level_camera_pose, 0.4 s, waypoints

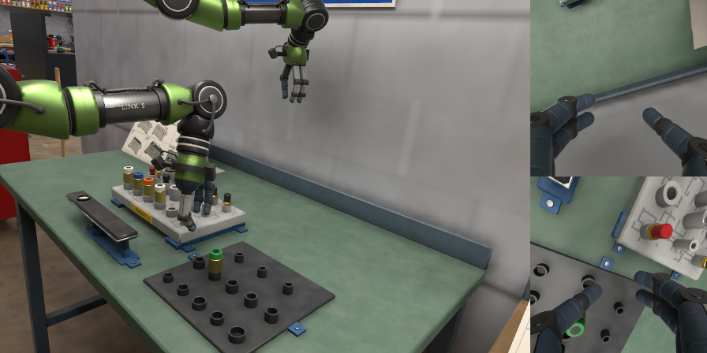R -113 342 729, 6 96 29, 22 -29 93, 36, tips 0 -27 146, 12 26 147, -12 26 147. L 87 128 1149, 0 100 0, -39 0 92, 53, tips 0 36 146, 12 -34 147, -12 -34 147. Base. Camera 440, 3 32 95, 100 -9 0
R472586432506596529522471593036t500500500i500500500m500500500 L522532537500600500461500592053t500500500i500500500m500500500 B500500500

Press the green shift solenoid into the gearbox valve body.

R484589414500600504480496598036 L522532537500600500461500592054t500501500m500499500
